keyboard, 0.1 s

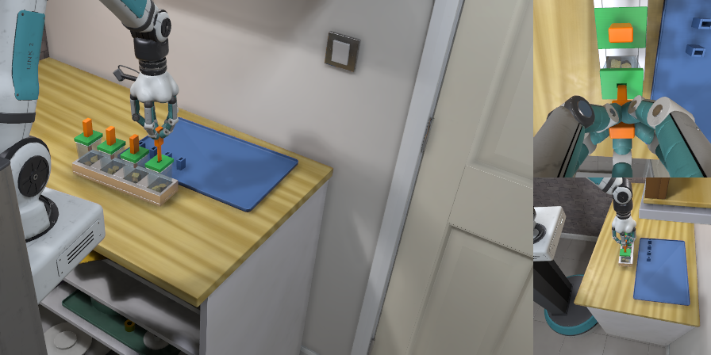R -199 706 1205, 4 100 -3, 99 -4 15, 10, tips 0 -11 145, 9 -4 145, 10 12 146, -8 11 146, -15 -5 146. Base. Camera 894, 4 56 83, 100 -8 0

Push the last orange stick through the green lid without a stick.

> f7 z19
